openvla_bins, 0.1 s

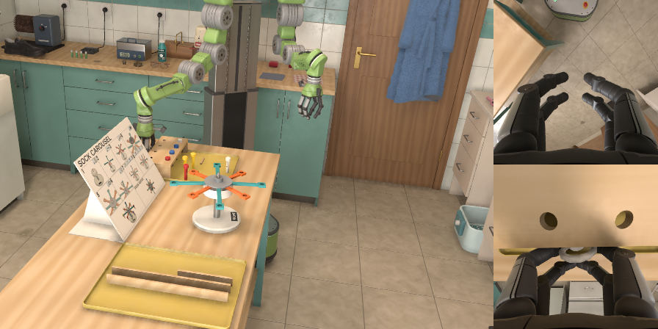R -432 -45 2176, -7 90 43, -14 41 -90, 22, tips 18 -18 146, 18 20 146, -18 7 142, -18 -6 142. L 283 -224 2294, -7 90 43, 83 -19 52, 22, tips 18 19 147, 18 -19 147, -18 -19 146, -18 19 146. Base. Camera 1809, 7 -90 -43

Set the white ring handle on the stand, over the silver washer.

127 123 126 128 128 128 14 128 128 128 128 128 128 128 128 128 128 128 128 128 128 128 128 128 128 45 128 128 128 128 128 128 128 128 128 128 128 128 128 128 128
